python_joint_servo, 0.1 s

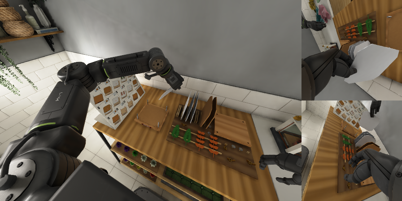R joints 117 95 -120 126 104 -55 -31, 382 -300 985, 0 0 -100, 54 84 0, 30, tips 13 18 105, 19 61 105, 5 60 106, -9 34 55, -18 33 50. L joints 95 46 -85 102 89 -57 -78, 589 116 1093, 79 2 -61, 32 84 44, 0, tips 13 -34 104, 21 -44 105, 5 -44 105, -8 -35 48, -18 -34 44. Torso joints 725. Base. Head 26 43. Camera 128 35 1401, 66 32 -68, 44 -90 0
right.servo_j([2.045, 1.657, -2.102, 2.206, 1.820, -0.969, -0.546])
right.gripper.move(0.030)
right.move_thumb(0.013, 0.018, 0.105)
right.move_index(0.019, 0.061, 0.105)
right.move_middle(0.005, 0.060, 0.106)
right.move_ring(-0.009, 0.034, 0.055)
right.move_little(-0.018, 0.033, 0.050)
left.servo_j([1.663, 0.807, -1.478, 1.785, 1.547, -1.003, -1.369])
left.gripper.move(0.000)
left.move_thumb(0.013, -0.034, 0.104)
left.move_index(0.021, -0.044, 0.105)
left.move_middle(0.005, -0.044, 0.105)
left.move_ring(-0.008, -0.035, 0.048)
left.move_little(-0.018, -0.034, 0.044)
torso.move(0.725)
base.move(0.000, 0.000, 0.000)
head.move(0.452, 0.750)

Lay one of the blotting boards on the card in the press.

right.servo_j([2.040, 1.656, -2.108, 2.206, 1.814, -0.959, -0.549])
right.move_index(0.019, 0.061, 0.106)
right.move_little(-0.017, 0.033, 0.050)
left.servo_j([1.603, 0.953, -1.533, 1.983, 1.415, -0.940, -1.585])
left.move_thumb(0.015, -0.053, 0.096)
left.move_index(0.018, -0.034, 0.101)
left.move_middle(0.004, -0.035, 0.100)
torso.move(0.728)
